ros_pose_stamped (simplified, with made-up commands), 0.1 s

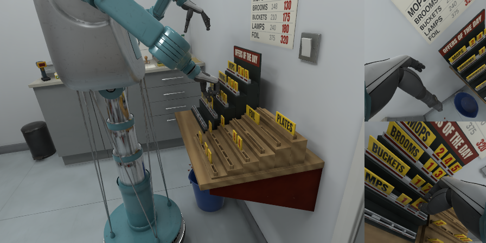R 416 -76 125, 9 -1 -100, 99 -11 9, 0, tips 15 38 124, 16 53 126, 7 44 66. L 432 221 398, 0 0 -100, -100 0 0, 96, tips 15 12 123, 21 -106 124, 4 -106 125. Base. Camera 164 -1015 479, 11 90 -42, 98 -16 -9
right_pose: {position: {x: 0.4163, y: -0.0764, z: 0.1247}, orientation: {x: 0.744, y: 0.667, z: 0.031, w: 0.033}}
right_gripper: {position: 0.0000}
right_thumb: {thumb_x: 0.0153, thumb_y: 0.0382, thumb_z: 0.1240}
right_index: {index_x: 0.0164, index_y: 0.0529, index_z: 0.1257}
right_middle: {middle_x: 0.0066, middle_y: 0.0440, middle_z: 0.0659}
left_pose: {position: {x: 0.4324, y: 0.2206, z: 0.3978}, orientation: {x: 0.707, y: -0.707, z: 0.000, w: 0.000}}
left_gripper: {position: 0.0960}
left_thumb: {thumb_x: 0.0152, thumb_y: 0.0120, thumb_z: 0.1231}
left_index: {index_x: 0.0212, index_y: -0.1057, index_z: 0.1242}
left_middle: {middle_x: 0.0041, middle_y: -0.1062, middle_z: 0.1253}
base: {forward: 0.0000, left: 0.0000, turn_left: 0.000}

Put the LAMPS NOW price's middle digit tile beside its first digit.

right_pose: {position: {x: 0.4166, y: -0.0763, z: 0.1217}, orientation: {x: 0.740, y: 0.670, z: 0.039, w: 0.038}}
right_thumb: {thumb_x: 0.0162, thumb_y: 0.0444, thumb_z: 0.1221}
right_index: {index_x: 0.0177, index_y: 0.0472, index_z: 0.1231}
right_middle: {middle_x: 0.0066, middle_y: 0.0440, middle_z: 0.0658}
